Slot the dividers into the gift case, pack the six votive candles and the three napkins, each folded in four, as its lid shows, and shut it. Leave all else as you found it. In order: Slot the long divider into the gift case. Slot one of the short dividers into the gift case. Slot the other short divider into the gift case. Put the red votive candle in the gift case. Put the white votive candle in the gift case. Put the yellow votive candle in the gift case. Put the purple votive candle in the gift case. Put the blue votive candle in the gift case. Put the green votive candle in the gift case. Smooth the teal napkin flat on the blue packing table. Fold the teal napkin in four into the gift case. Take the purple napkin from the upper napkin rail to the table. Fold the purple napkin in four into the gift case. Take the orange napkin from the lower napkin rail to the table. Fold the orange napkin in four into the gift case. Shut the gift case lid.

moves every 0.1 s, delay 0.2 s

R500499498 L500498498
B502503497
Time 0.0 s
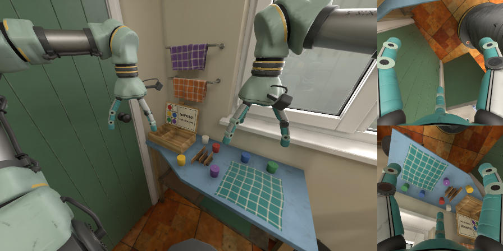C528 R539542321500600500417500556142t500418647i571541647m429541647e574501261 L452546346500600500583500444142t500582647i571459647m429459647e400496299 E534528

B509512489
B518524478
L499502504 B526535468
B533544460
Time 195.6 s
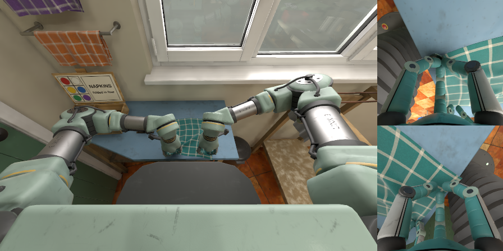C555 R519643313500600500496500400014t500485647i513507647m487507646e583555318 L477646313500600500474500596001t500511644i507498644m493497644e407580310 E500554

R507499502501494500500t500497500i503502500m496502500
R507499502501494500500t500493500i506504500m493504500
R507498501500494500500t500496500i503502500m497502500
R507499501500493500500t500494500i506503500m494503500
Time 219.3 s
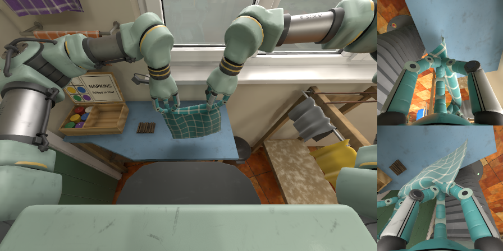C555 R517581330479598500546510412000t500497647i508505649m495505649e595514307 L476585330500600500474500596001t500510644i507498644m493496644e408536317 E500554

R501499500500498500500 L501499497500498500500
R501499501500495500500 L502499495500495500500
R501499503500491500500 L504498492500491500500
R501499506500487500500 L506497488500487500500
R502498508500483500500 L508497484500483500500
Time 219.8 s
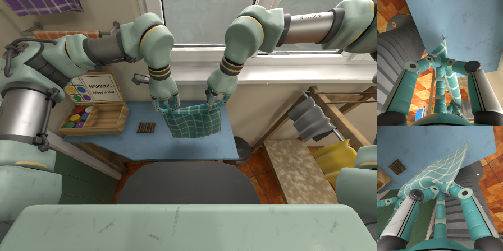C555 R517581330479598499549510413000t500497647i508505649m495505649e595514307 L477585329500600500471500596001t500510644i507498644m493496644e409537317 E500554

R503498510500480500500 L510497481500480500500
R503498511500477500500 L512497480500477500500
R503499511500476500500 L512497479500476500500
R502499511500475500500 L513496479500476500500
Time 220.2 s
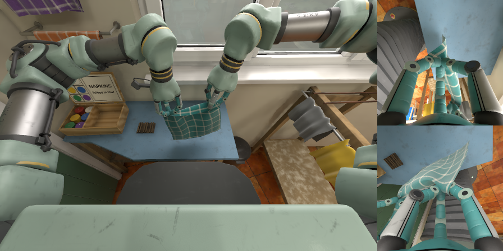C555 R518581333479598496563510423000t500497647i508504649m495505649e594515308 L479584325500600500454500589001t500510644i507498644m494496644e411538319 E500554

R501499510501475500500 L514496479500476500500
R500498510501475500500 L516496480500476500500
R499498509501476500500 L517497480500475500500
R498498509500476500500 L519498481500475500500
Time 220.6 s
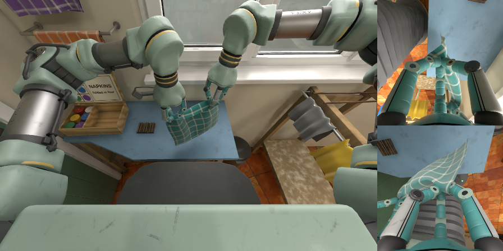C555 R518581336481598490581510443000t500497647i509504649m495505649e591515309 L483583319500600500433500574001t500510644i507498644m494496644e416540320 E500554

R497499508500476500500 L520498482500475500500
R497499507500475500500 L520498483499475500500e527513506
R497499507500475500500 L521497483499476500500
R496499506500475500500 L521498483500476500500
